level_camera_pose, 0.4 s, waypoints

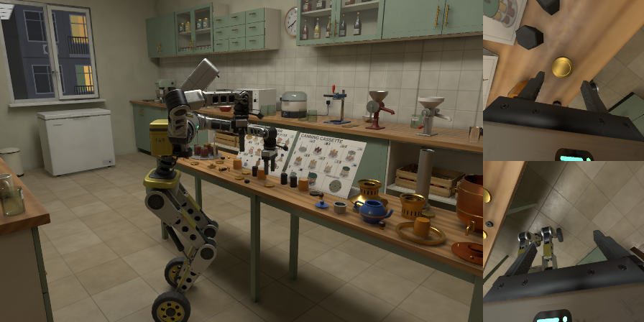R -2 315 1491, 0 100 0, 3 0 -100, 110. L 149 526 1821, 0 100 0, -48 0 -88, 71. Base. Camera 616, 0 25 97, 100 1 0
R500579623500600500503500400110 L537631705500600500452500412071 B500500500

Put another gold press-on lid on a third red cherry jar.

L537651706
